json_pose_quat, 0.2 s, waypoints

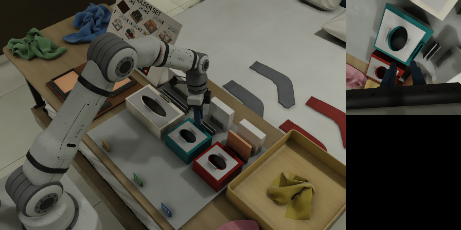R 644 -21 154, -10 -25 -96, 82 53 -22, 28. Camera 32 -579 1145, 43 49 -76, 76 -66 0
{"arm": {"position": [0.644, -0.021, 0.154], "rotation": [0.014, 0.467, 0.874, -0.134], "gripper": 0.028}}

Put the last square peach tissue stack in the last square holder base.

{"arm": {"position": [0.693, -0.113, 0.162], "rotation": [0.007, 0.628, 0.777, -0.047]}}
